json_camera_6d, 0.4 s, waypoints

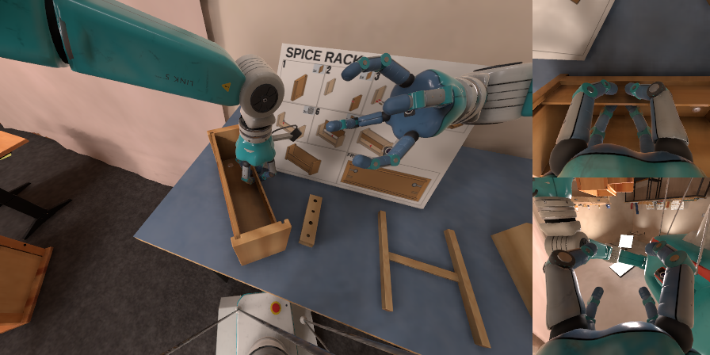R 110 -71 213, -96 21 -18, 20 9 -98, 86, tips 0 -49 123, 50 0 123, 0 50 123, -50 0 123. L -27 -8 437, -5 60 80, 89 39 -23, 18, tips 0 16 122, 16 0 122, 0 -15 122, -15 0 122. Base. Head -5 52. Camera 395, 0 -62 -79
{"right": {"position": [0.110, -0.071, 0.213], "rotation": [0.186, 0.974, 0.131, 0.202, 0.092, -0.975], "gripper": 0.086, "thumb": [0.000, -0.049, 0.123], "index": [0.050, 0.000, 0.123], "middle": [0.000, 0.050, 0.123], "ring": [-0.050, 0.000, 0.123]}, "left": {"position": [-0.027, -0.008, 0.437], "rotation": [0.454, -0.700, 0.552, 0.889, 0.393, -0.233], "gripper": 0.018, "thumb": [0.000, 0.016, 0.122], "index": [0.016, 0.000, 0.122], "middle": [0.000, -0.015, 0.122], "ring": [-0.015, 0.000, 0.122]}, "base": [0.000, 0.000, 0.000], "head": [-0.089, 0.907]}

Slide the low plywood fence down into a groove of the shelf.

{"right": {"position": [0.110, -0.071, 0.213], "rotation": [0.186, 0.974, 0.131, 0.201, 0.092, -0.975], "gripper": 0.086, "thumb": [0.000, -0.049, 0.123], "index": [0.050, 0.000, 0.123], "middle": [0.000, 0.050, 0.123], "ring": [-0.050, 0.000, 0.123]}, "left": {"position": [-0.027, -0.010, 0.436], "rotation": [0.454, -0.700, 0.552, 0.890, 0.393, -0.232], "gripper": 0.024, "thumb": [0.000, 0.018, 0.123], "index": [0.020, 0.000, 0.123], "middle": [0.000, -0.019, 0.123], "ring": [-0.019, 0.000, 0.123]}, "base": [0.000, 0.000, 0.000], "head": [-0.091, 0.908]}
